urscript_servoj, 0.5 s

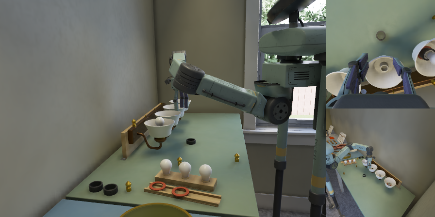R joints -15 111 74 105 65 99 -59, 559 -300 191, 0 0 -100, 59 81 0, 65. Torso joints 609. Base. Camera 665 959 454, -1 -98 -21, -100 2 -5
servoj([-0.2628, 1.9416, 1.2925, 1.8301, 1.1376, 1.7271, -1.0272])
rq_move(117)
set_torso([0.609])
set_base([0.000, 0.000, 0.0000])

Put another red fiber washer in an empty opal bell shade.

servoj([-0.2642, 1.9409, 1.2921, 1.8304, 1.1377, 1.7270, -1.0262])
set_base([0.008, 0.013, -0.0122])
